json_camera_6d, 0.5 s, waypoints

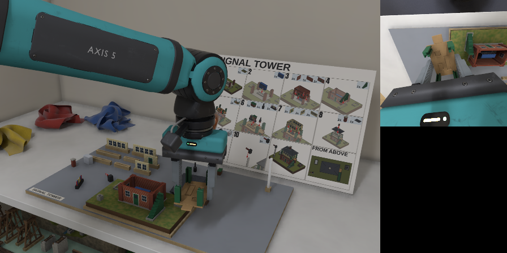R 8 121 701, -1 93 36, -97 -10 23, 53. Camera 450, 2 -93 -36
{"arm": {"position": [0.008, 0.121, 0.701], "rotation": [-0.255, 0.347, -0.903, -0.967, -0.102, 0.234], "gripper": 0.053}}

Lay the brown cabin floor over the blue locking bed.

{"arm": {"position": [-0.073, 0.093, 0.736], "rotation": [0.706, 0.269, -0.655, -0.708, 0.246, -0.662], "gripper": 0.045}}
